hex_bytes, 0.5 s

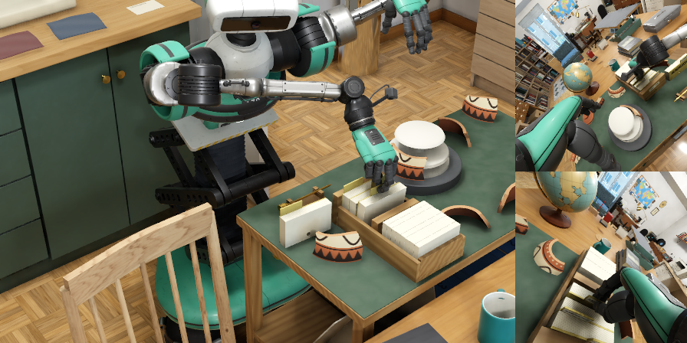R 254 1121 1547, 2 100 -9, 50 -9 -86, 0, tips 15 39 124, 24 51 126, 6 53 125, -10 43 56, -22 42 51. L 319 912 1848, 0 100 0, -46 0 89, 96, tips 15 12 123, 21 -106 124, 4 -106 125, -13 -107 122, -28 -104 102. Base. Camera 1235, -1 57 82, 100 2 0

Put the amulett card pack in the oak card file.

8007CB866800800800FF2800800800800800800800800800800800800800800800800800800800800800000800800800800800800800800800800800800800800800800800800
